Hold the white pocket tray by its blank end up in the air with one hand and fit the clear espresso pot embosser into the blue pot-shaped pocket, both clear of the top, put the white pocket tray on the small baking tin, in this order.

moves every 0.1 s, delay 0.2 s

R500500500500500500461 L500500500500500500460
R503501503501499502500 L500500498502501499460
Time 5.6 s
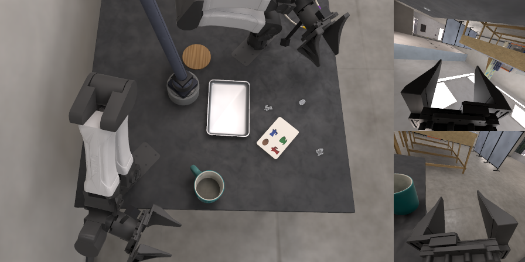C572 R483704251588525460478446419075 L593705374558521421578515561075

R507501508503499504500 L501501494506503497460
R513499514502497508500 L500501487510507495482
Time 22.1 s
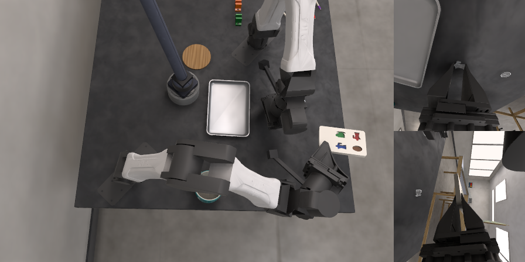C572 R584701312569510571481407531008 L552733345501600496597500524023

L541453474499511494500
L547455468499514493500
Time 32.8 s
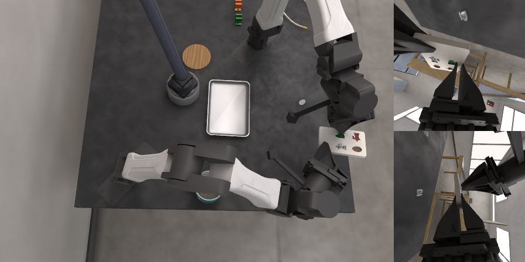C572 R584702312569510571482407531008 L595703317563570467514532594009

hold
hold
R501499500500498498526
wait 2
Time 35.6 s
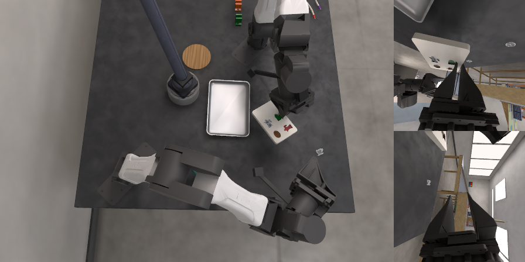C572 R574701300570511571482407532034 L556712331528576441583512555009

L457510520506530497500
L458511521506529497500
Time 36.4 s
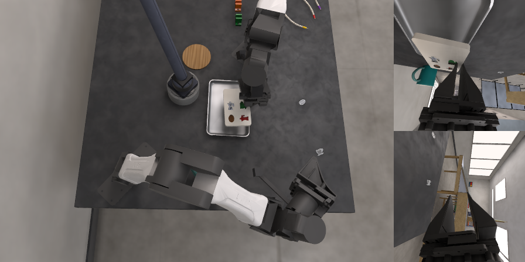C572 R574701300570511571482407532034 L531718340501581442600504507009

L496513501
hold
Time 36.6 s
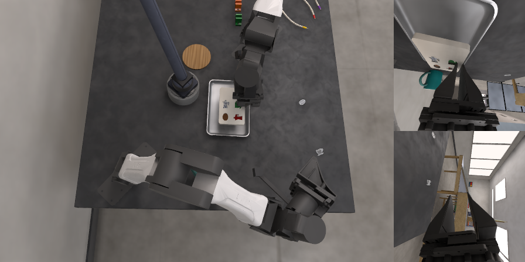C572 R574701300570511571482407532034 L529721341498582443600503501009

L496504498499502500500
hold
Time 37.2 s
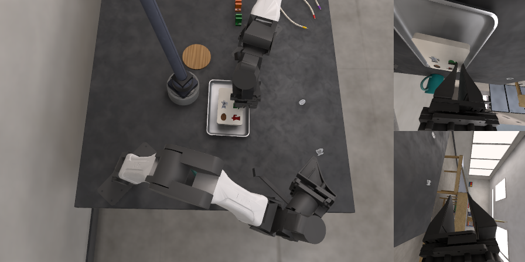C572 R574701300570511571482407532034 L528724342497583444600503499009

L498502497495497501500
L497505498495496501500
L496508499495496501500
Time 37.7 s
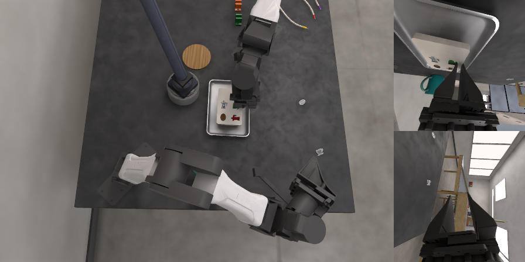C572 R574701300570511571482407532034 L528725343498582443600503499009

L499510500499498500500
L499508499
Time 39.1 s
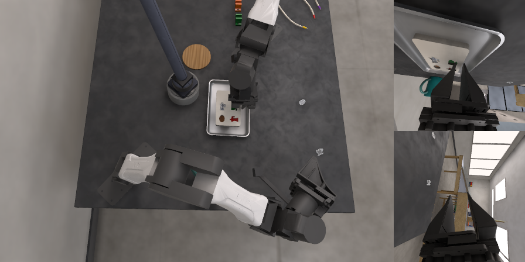C572 R574701300570511571482407532034 L527728343498582442600503501016

L514452533
L516451539504498497500
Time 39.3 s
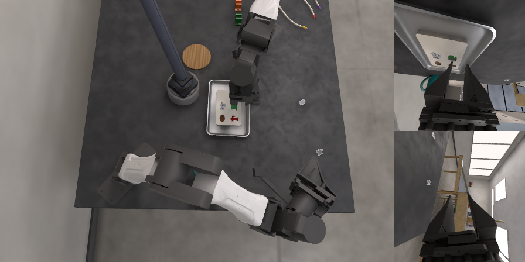C572 R574701300570511571482407532034 L528723345498582443600503501039

L517452541503498498500
L513459531501499499500
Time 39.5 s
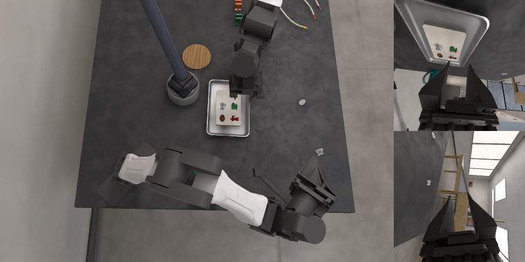C572 R574701300570511571482407532034 L528715347498582442600503501041

L508469519499499500500
L505482510499499500500
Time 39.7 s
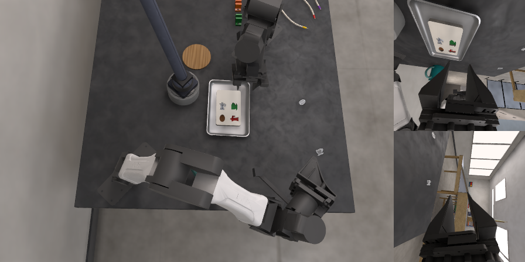C572 R574701300570511571482407532034 L530708352498581441600504501041

L502491505
hold
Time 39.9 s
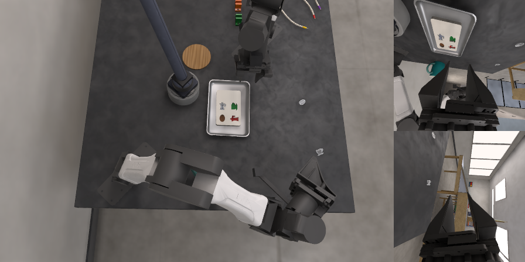C572 R574701300570511571482407532034 L531703354497580440600504501041

hold
hold
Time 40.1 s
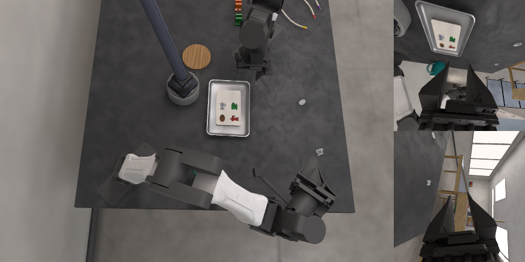C572 R573701300570511571482407532034 L531703355498580441600504501041

hold
hold
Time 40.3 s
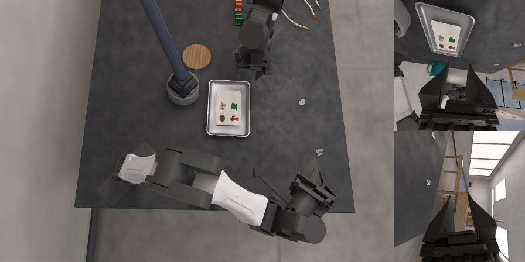C572 R573701300570511571482407532034 L532703355498581441600504501041

hold
hold
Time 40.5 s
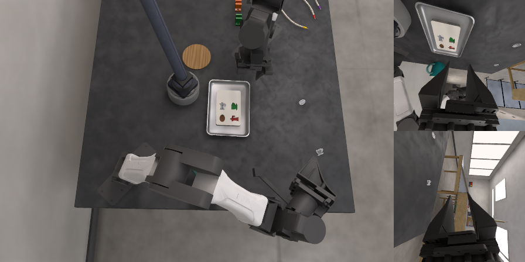C572 R573701300570511571482407532034 L532703355498581441600504502041

hold
hold
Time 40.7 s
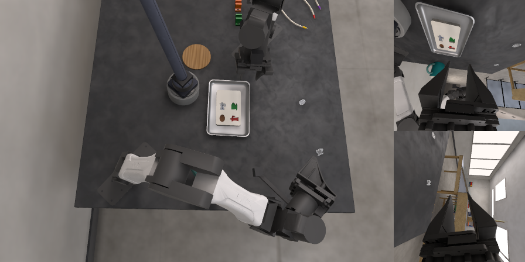C572 R573701300570511571482407532034 L532703355498581441600504502041

hold
hold
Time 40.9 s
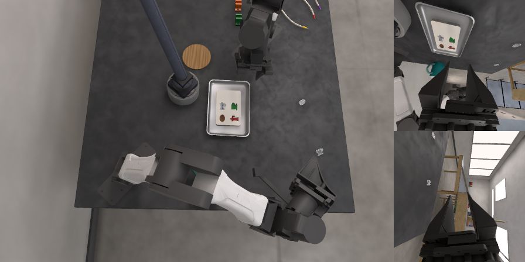C572 R573701300570511571482407532034 L532703355498581441600504502041

done
